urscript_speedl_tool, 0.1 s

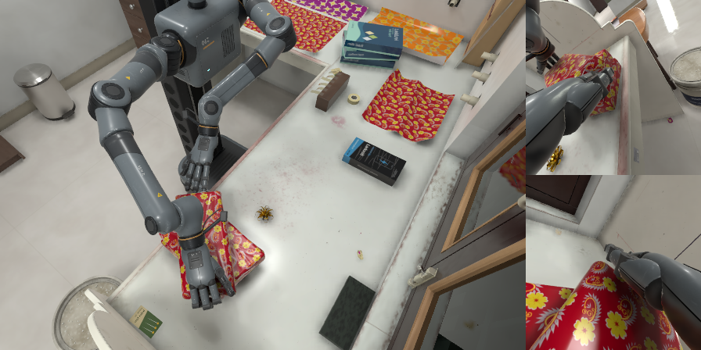R -126 814 182, 14 96 -23, 17 -25 -95, 0, tips 66 95 80, 27 82 104, 6 85 111, -16 79 106. L -198 832 564, 0 100 -9, 20 9 97, 29, tips 58 -103 74, 33 -143 96, 6 -154 100, -22 -146 96. Camera 1759, 0 84 55, 100 0 0

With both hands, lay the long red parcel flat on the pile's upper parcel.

speedl(in_tool([-0.001, 0.024, 0.004, 0.00, 0.00, 0.00]), a=5) # right
rq_move(255) # right
set_thumb([0.000, 0.000, 0.000]) # right
set_index([0.000, 0.000, 0.000]) # right
set_middle([0.000, 0.000, 0.000]) # right
set_ring([0.000, 0.000, 0.000]) # right
speedl(in_tool([0.003, 0.014, -0.001, 0.00, 0.00, 0.00]), a=5) # left
rq_move(167) # left
set_thumb([0.000, 0.000, 0.000]) # left
set_index([0.000, 0.000, 0.000]) # left
set_middle([0.000, 0.004, 0.014]) # left
set_ring([0.000, 0.000, 0.000]) # left
